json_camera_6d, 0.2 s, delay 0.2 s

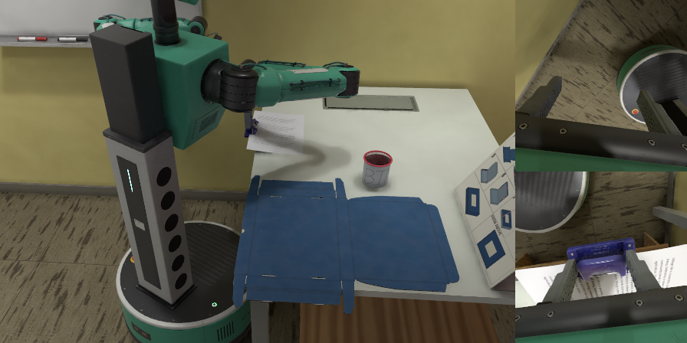R -35 -200 1928, 2 80 60, 9 -60 80, 64. L -236 -410 2095, 2 81 58, 42 53 -74, 100. Base. Camera 1030, -2 -81 -59
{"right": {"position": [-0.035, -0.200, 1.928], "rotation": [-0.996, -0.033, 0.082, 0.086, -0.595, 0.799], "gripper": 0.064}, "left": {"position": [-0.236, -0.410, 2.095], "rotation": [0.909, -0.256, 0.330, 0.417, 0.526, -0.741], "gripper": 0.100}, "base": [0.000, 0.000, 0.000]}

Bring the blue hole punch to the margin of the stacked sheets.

{"right": {"position": [-0.006, -0.199, 1.926], "rotation": [-0.996, -0.032, 0.083, 0.086, -0.596, 0.799], "gripper": 0.040}, "left": {"position": [-0.236, -0.410, 2.095], "rotation": [0.909, -0.255, 0.330, 0.417, 0.527, -0.741], "gripper": 0.100}, "base": [0.000, 0.000, 0.000]}
